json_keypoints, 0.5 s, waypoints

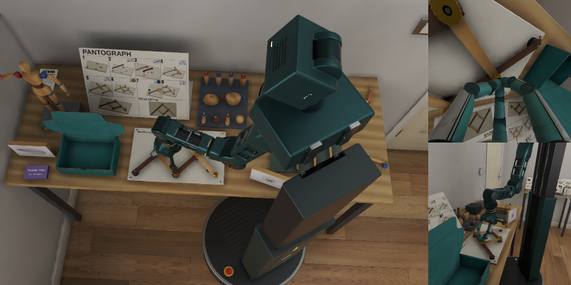R 404 265 863, 35 36 -86, 59 63 51, 0, tips 0 -4 151, 7 4 153, -7 4 154. Base. Camera -245 355 2328, 36 -19 -92, -48 -88 0
{"arm": {"points": [362.1, 221.2, 966.1, 398.6, 258.3, 857.5, 410.3, 271.0, 867.6], "thumb": [0.0, -3.9, 150.8], "index": [7.4, 4.3, 153.0], "middle": [-7.2, 4.2, 154.2]}, "base": [0.0, 0.0, 0.000]}

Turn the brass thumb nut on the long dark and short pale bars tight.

{"arm": {"points": [349.2, 290.9, 959.6, 396.1, 271.3, 850.4, 412.1, 264.4, 860.3], "thumb": [0.0, 3.3, 148.0], "index": [-6.4, -3.6, 145.2], "middle": [7.7, -4.8, 144.4]}}
